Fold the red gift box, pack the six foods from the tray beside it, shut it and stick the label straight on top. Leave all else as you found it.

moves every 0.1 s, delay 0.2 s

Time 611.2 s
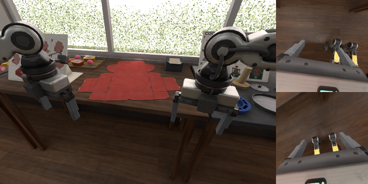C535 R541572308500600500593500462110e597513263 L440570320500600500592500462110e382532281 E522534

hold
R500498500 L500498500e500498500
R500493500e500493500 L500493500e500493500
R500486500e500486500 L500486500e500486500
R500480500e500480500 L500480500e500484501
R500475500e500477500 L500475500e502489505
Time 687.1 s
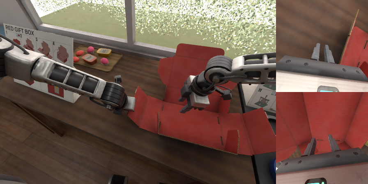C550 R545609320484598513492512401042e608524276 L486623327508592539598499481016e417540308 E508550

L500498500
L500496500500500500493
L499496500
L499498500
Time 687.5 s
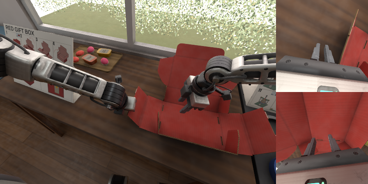C550 R545609320484598513492512401042e608524276 L486623327508592539598500481016e417540309 E508550

hold
hold
L500505500
L500510500
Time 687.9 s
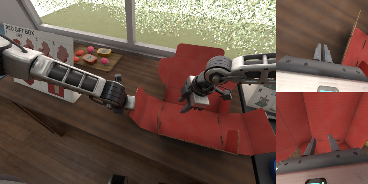C550 R545609320484598513492512401042e608524276 L486621327508592539598500481007e417539309 E508550

L500513500
L500513500
L500513500
L500512500
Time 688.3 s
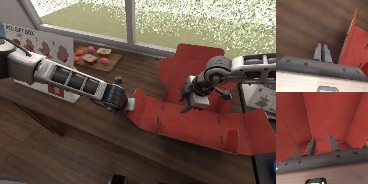C550 R545609320484598513492512401042e608524276 L486625328508592539598500481007e417541309 E508550

L500512500
R501502501
hold
hold
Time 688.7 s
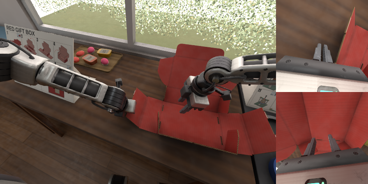C550 R545609320484598513492512401042e608525276 L486627328508591540598500481008e418543309 E508550

R500500501
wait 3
R512505495496505497516e500495499 L496496495496502500500
R525509489493509493531e503495497 L491480491493503501500e489477499
R529510486493510491500 L490465491493504501500e484469496
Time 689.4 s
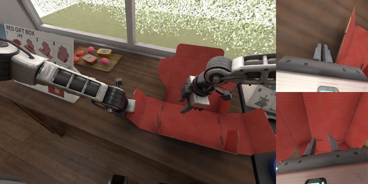C550 R546609320484598513492512401042e608525276 L486626328508591540598500481008e418543309 E508550

R529511485493510492512 L490461490492504502506
R526517487494508493500 L490463495490501502500
R522522489496505495505e506518495 L492463501489498502514
R515525492498503498500 L492463505488496503500
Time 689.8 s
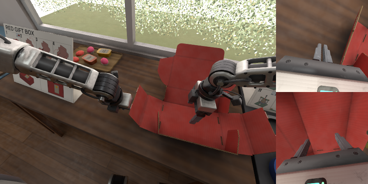C550 R557613314496600504479503402085e609523274 L482614323507595529597500476007e412532307 E508550

R510526494 L493463507487495503523
R505522497 L494463508487495503500
R501516499 L494466507488495503500
R493508495 L497479504492497502500
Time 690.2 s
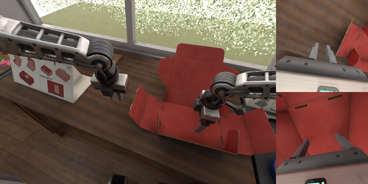C550 R564624310500600500474500403090e611530272 L478598325503599512598500481030e409523305 E508550

R486505491500499500500 L499493501
R480505490
R477505494500498500500
R473505500500498500500
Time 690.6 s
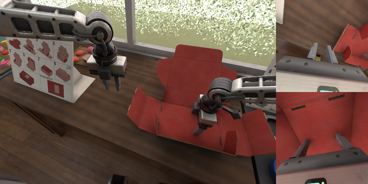C550 R562627309500600500474500403089e610532273 L477589327500600500599500485030e410519305 E508550

R469505505500498500500
R466505508500497500500
R465505510500497500500
R466505511500497500500e471506520
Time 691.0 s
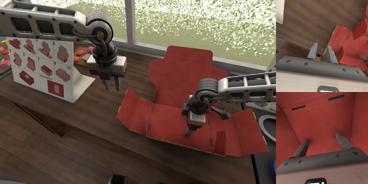C550 R551627309501600500477500403089e604533279 L477589327500600501599500485030e410519305 E508550

R468505512501497501500e473505517
R472505514501497501500e475507514
R475505517500497500500e474508513
R477505518500497500500e476508511
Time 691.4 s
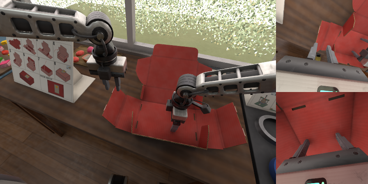C550 R538626314501600500481500402089e593535287 L477589327500600501599500485030e410519305 E508550

R479505516501497500500e479505509
R487505510 L501500501
L501500501
hold
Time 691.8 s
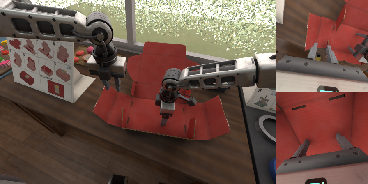C550 R528626321501600500484500401089e584537292 L477589327500600501599500485030e410519305 E508550

hold
hold
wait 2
R505485501500500500500
R510466502500501500503
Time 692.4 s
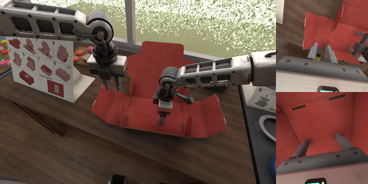C550 R527626322501600500485500401090e583537292 L477588327500600501599500485030e410519305 E508550

R516455505
R520457506500501500504 L502500500500500500505
R525460509498501501500 L516504501
R528463512498501501504 L532509502500501499509e528501514
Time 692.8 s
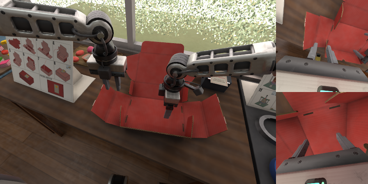C550 R532612323501600500484500401097e588530290 L477588327500600501599500485030e410519305 E508550

R530468515498500500500 L543511503
R531474518497500500507 L547512503500501500508
R533485523497500500500 L544517502
R532495525497500500500 L538522502500501500525
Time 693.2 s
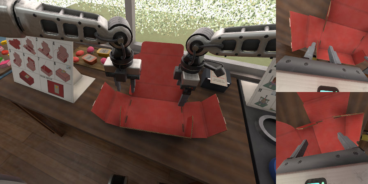C550 R545597329500600497483497401108e596522285 L491592328500600500599500484051e420520310 E508550

R520500516 L528530502
R507501505499500500500 L519538502500500499517
L510543501
L505544500501500499505
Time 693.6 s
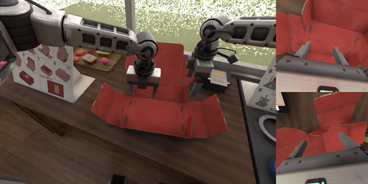C550 R555594336499600494483494402108e598523284 L506603328500600500599500483090e437526314 E508550

L502540500
L500535500500500500500e508517499
L500527500
L500519500
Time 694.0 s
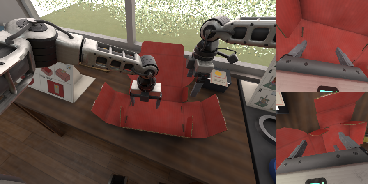C550 R555595336499600493483493402108e598523284 L508621328501600500599499483098e443537314 E508550

L500516500
L500519500
L500520500
hold
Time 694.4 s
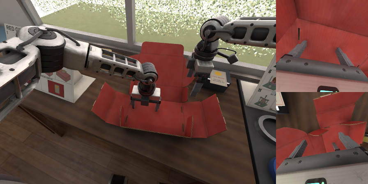C550 R555594337499600494483494402108e598523285 L509627329500600500599500483098e446541315 E508550

hold
R501501502
hold
hold
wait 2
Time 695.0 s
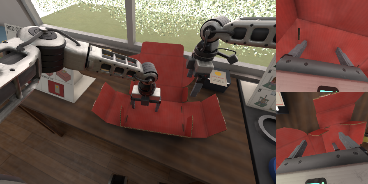C550 R556594337500600494483494402108e598523285 L509627329500600500599500483098e446541315 E508550

hold
R501502504
hold
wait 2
R501513501497500501500
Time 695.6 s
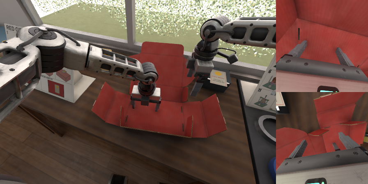C550 R556594337499600494483494402108e598523285 L509627329500600500599500483098e446541315 E508550

R501525501495500501500
R501530500494500501500
R500526500494500501500
R500516497
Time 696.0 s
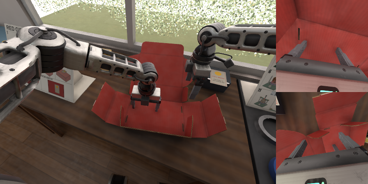C550 R556601337499599489483489402108e597526286 L509627329500600500599500483098e446541315 E508550

R499505492
R498497487499500500500
R497494483498500500500e509489493
R497494480497500501500
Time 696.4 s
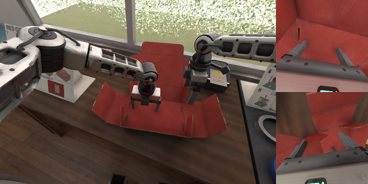C550 R555606333498599485483485403108e596530287 L509627329500600500599500483098e446541315 E508550

R497497478497500501500
R497500478497500500500
R497503478497499500500
R497505479
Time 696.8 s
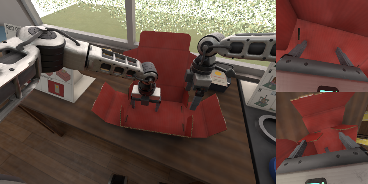C550 R554603324497598483483482403108e600526283 L509626329500600500599500483098e446541315 E508550

R498507481498499501500
R499506483500497500500
R501505486501495500500
R501503493501496500500
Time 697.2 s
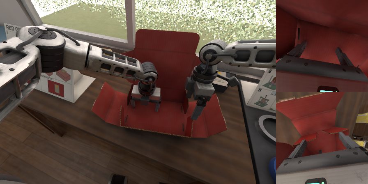C550 R552604315497598481485481403108e604526280 L509626329500600500599500483098e446541315 E508550

hold
hold
hold
hold
hold
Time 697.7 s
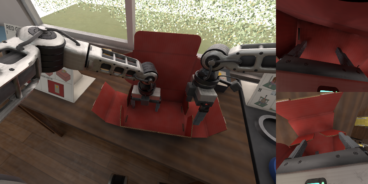C550 R552604312499599484489483402108e606526279 L509626329500600500599500483098e446541315 E508550

hold
R501506501505500499500
R501509501511500499500
R501509503509500499500
R502506506504499500497
R502506508503499500500
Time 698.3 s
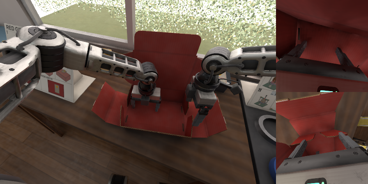C550 R552606312500600492489492401108e607525277 L509626329500600500599500483098e446541315 E508550

R501507508504499500488
R497507508503499504500 L499520500
R492506508502499508489
R489506509500498511500
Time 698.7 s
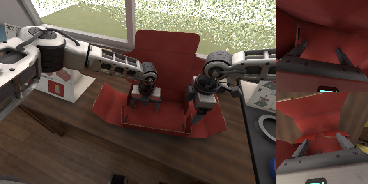C550 R553606314500600500490500401092e608525277 L509626329500600500599500483098e446541315 E508550

R488504509499498512491
R493504507499499508500
hold
hold
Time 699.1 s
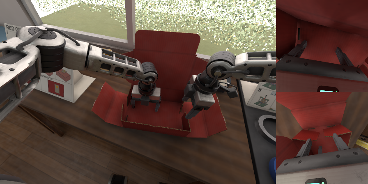C550 R548607317486599503492502400072e610528275 L509626329500600500599500483098e446541315 E508550

R501503502499501501500
R501503502499501501496
hold
hold
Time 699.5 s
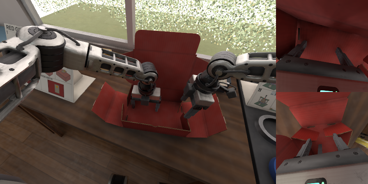C550 R548607317483599503492502400072e610529274 L509626329500600500599500483098e446541315 E508550

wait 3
L499502499500500499484
L499485498500500499466
R500503501 L498467497
L496456497500500499469
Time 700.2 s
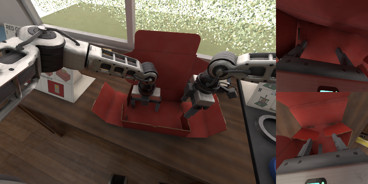C550 R547607317483598503492501400067e610529273 L508626329500600500599500483090e445540315 E508549

L491455498
L486457498500500500474
L480462498
L474468499499500498500e469480493
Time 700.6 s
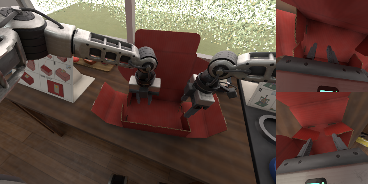C550 R547607317483598503492502400068e610528273 L506609327501600500599499483033e439531315 E508550

L466477501498500496500e459487489
L459485503498500494492e451494484
L455490504499500493500
L453492505499500492500
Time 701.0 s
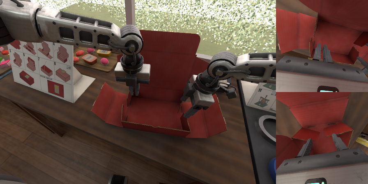C550 R547607317483598503492502400068e610529273 L495595327504600500599496483008e424523311 E508550

R501503500 L453497506498500492500
L454501507498500492500
L454505507498500492500
L454508507498500492500
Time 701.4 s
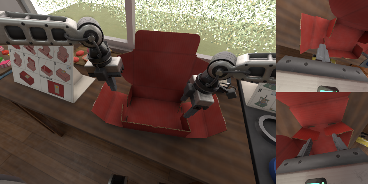C550 R547607317483598503492502400068e610529273 L475592329516599498597484484000e402524300 E508550

L459514507498500491500
L467520506499500491500
L480530504499500492500e491510489
L493539502499500492500e499512498
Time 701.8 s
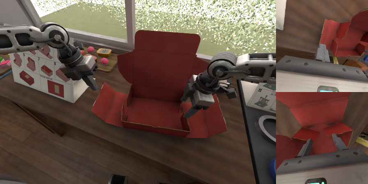C550 R547607317483598503492502400068e610529273 L456595332529596495594470484000e387529287 E508550

L505544500499500492500e505515506
L514544498499500493500
L523541496499500495500
L530535495499500496500
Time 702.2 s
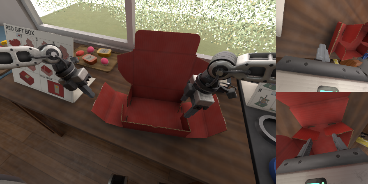C550 R547607317483598503492502400068e610529273 L452610333541591493590458485000e386535285 E508550

L532519495500500497500
R500504500499500500497 L529503495500500497500
R500505500 L521493497500500497500
R500506500 L514489498500500497500
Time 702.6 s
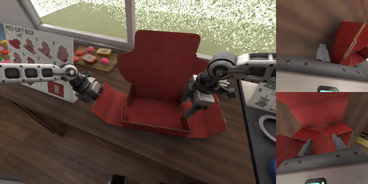C550 R547607317483598503492502400067e610529273 L463624331547588492587452485000e392542291 E508550

R501506499 L512487499500500497500
R501507499499499500500 L511487498499500497500
L508492499
L503498500500500499500
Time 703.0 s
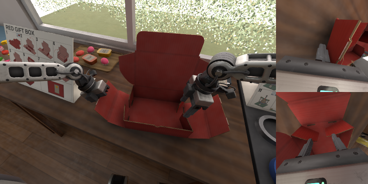C550 R547608317483598503492502400064e610529273 L470620330551586491585449485000e393541292 E508550

hold
hold
L499500500
hold
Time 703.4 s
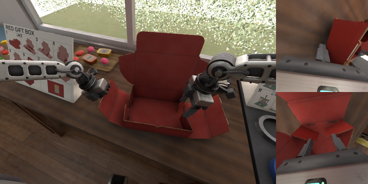C550 R547608317482598503493502400064e610529274 L472618329552585491583447485000e393541292 E508550

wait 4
L502500501
hold
hold
hold
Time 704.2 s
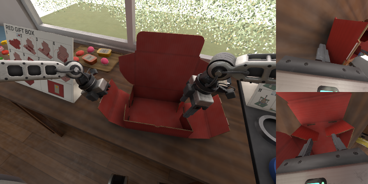C550 R547608317482598503493502400064e610529274 L472618329552585491584447486000e393541292 E508550

R503509498
R504512498
R505514498 L505501500
R506516498498501498497 L509500499
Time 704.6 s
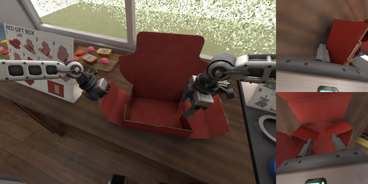C550 R547608317482598503493502400063e610529274 L472618329552585491583447486000e393541293 E508550

R507517497 L512495499499500499500
R506517498498500499497 L515492498499500498500
R507516497 L515491498500500497500
R506515498497500498500 L513491499500500498500
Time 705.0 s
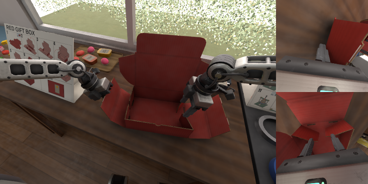C550 R548609317482598504493503400053e611530274 L475616329553584491583446486000e394541294 E508550

L507494500e502494503
R505515498498500498500 Le500495501
hold
hold
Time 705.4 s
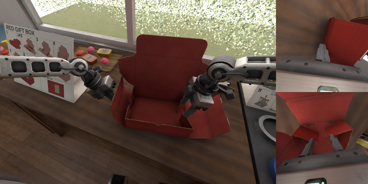C550 R548610317481598503494502400053e611530274 L479613328555583491582444486000e395540295 E508550

hold
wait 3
R506514498 L505500500499500499500
L509498500499500497516
L507492500499500494500
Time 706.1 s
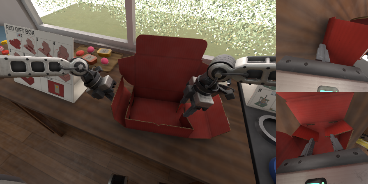C550 R548610317481598503494502400053e611531274 L479613328555583491582444486000e395539295 E508550

L504486501499500491514
L509485500499500491500
L517488498499500495506
L521494497500500504500
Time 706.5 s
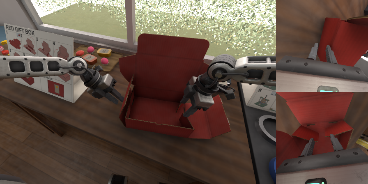C550 R548609317481598503495502400053e611530273 L481610328562578490577437487028e394541294 E508550

L521500497501500512506
L518507498502500516500
L514513499503500518508e531483524
Re498502503 L511517499503500519500
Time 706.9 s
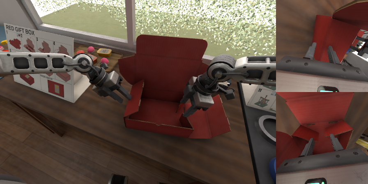C550 R548610317481598503495502400053e611531274 L489607326559580490579440486040e398538298 E508550

L507519499503500518500
L503516500503499515500
L500513501504499512500
R505515498 L499509502505499510500
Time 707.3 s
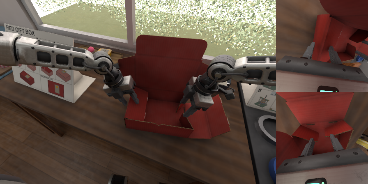C550 R548610317481598503495502400053e611530274 L494612326536593495592463484048e412532307 E508550

L500509501505499509497
L500508501505499509497
L499507501506499508496
L499506501507499507500
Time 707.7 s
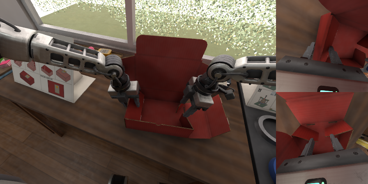C550 R548610317481598503495502400053e610530274 L494616326522598502596479484048e419530311 E508550

R505514499 L499506501507499508500
R504510499 L499507501511500508500
R503506499 L499508501515500507491
R503502499 L498509501515499503500
